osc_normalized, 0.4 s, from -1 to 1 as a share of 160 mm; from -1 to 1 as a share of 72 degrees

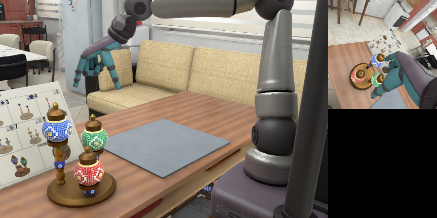R 482 225 344, -1 1 -100, 83 56 0, 72, tips 15 -12 123, 15 106 123, 6 44 74, -10 40 66, -21 39 59. Base. Camera -220 772 566, 61 -73 -31, -76 -65 2

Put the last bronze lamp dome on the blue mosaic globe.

done
